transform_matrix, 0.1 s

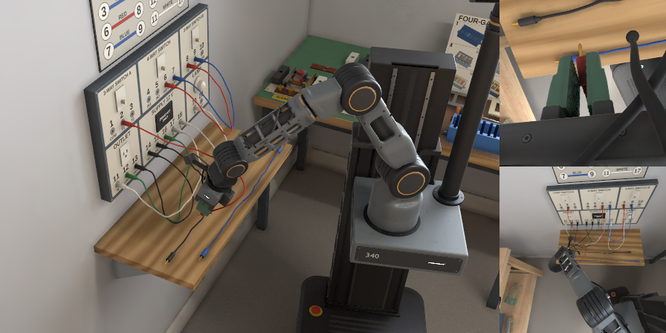R 209 -499 135, -9 -36 -93, -95 31 -3, 11. Base. Camera 1388 -236 1213, -78 -10 -62, -15 99 3
matrix: -0.302 -0.949 -0.086 0.209 -0.881 0.313 -0.355 -0.499 0.364 -0.032 -0.931 0.135; gripper: 0.011
base: 0.000 0.000 0.000

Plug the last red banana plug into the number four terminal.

matrix: -0.405 -0.912 -0.060 0.217 -0.880 0.407 -0.244 -0.493 0.247 -0.046 -0.968 0.127; gripper: 0.000
